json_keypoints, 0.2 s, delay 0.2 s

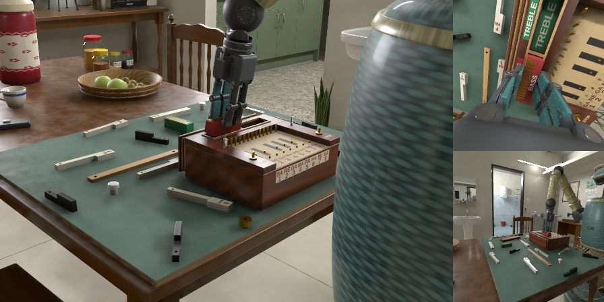R 607 -131 156, 14 5 -99, -99 1 -13, 29. Base. Camera -169 682 508, 64 -68 -36, -72 -70 3
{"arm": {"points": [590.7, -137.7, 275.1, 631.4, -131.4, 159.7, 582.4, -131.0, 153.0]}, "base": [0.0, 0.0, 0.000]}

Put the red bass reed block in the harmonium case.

{"arm": {"points": [592.2, -137.3, 272.3, 627.0, -132.5, 155.5, 583.7, -132.3, 150.7]}, "base": [0.1, 0.0, 0.000]}
